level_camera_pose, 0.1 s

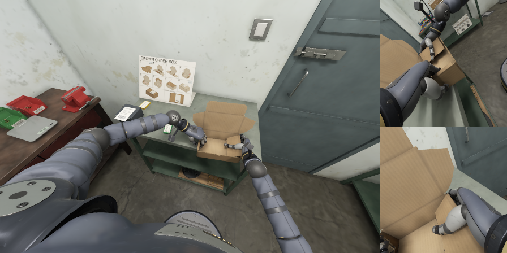R 233 594 399, -56 50 65, 75 -1 66, 79, tips 15 -1 124, 21 94 125, 4 94 125, -12 95 121, -28 96 107. L 47 608 376, 16 99 -3, -97 16 20, 3, tips 17 -40 121, 23 -58 125, 4 -58 125, -13 -59 120, -27 -59 110. Base. Head 15 50. Camera 1473, 0 77 64, 100 0 0
R558648350444550565575499566079t500500500i500500500m500500500r500500500l500500500 L512652344516599497403516520003t500500500i500500500m500500500r500500500l500500500 B500500500 E500500

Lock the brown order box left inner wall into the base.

R558648350444550566575498566079t498500500i500499500r500499500 L512652344516599497403517519000t502472486i496520491m501510496r500503499l499505498
